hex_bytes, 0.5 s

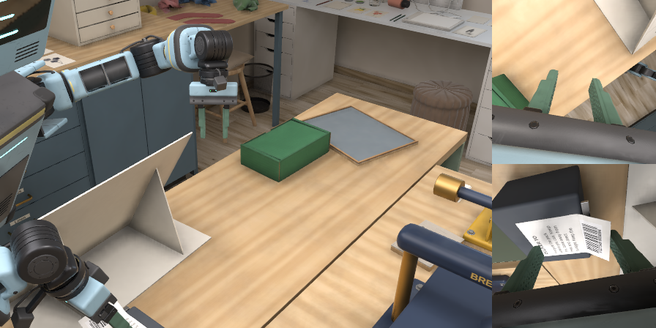R -232 710 665, 32 92 23, -76 11 63, 86. L -77 627 1187, -1 97 -25, -100 -1 0, 43. Base. Camera 808, 0 52 86, 100 0 0

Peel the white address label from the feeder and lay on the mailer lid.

7C574877673D81C84937F8008008008008008009CE800800800
